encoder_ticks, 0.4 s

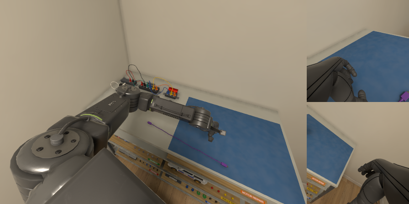R joints 117 113 -93 133 85 -79 20, 344 -420 309, 0 0 -100, 100 1 0, 81, tips 13 -10 103, 18 89 104, 3 90 105, -11 90 102, -24 88 86. L joints 65 29 -87 104 38 -58 88, 508 -29 103, -10 -40 -91, -99 8 7, 21, tips 14 -16 90, 14 -63 91, 5 -37 63, -8 -34 56, -18 -32 50. Torso joints 800. Base. Head 37 46. Camera 118 47 622, 56 42 -72, 60 -80 0
3383,3336,994,3561,3015,1154,2273,81,13,-10,103,18,89,104,3,90,105,-11,90,102,-24,88,86,2790,2381,1063,3235,2480,1391,3054,21,14,-16,90,14,-63,91,5,-37,63,-8,-34,56,-18,-32,50,800,0,0,2048,2464,2569

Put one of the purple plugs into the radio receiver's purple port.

3383,3337,993,3562,3014,1155,2274,81,13,-10,103,18,89,104,3,90,105,-11,90,102,-24,88,86,2724,2189,1013,3234,2280,1181,3249,21,14,-16,90,13,-63,91,5,-36,62,-8,-34,56,-17,-32,50,801,0,0,2048,2463,2569
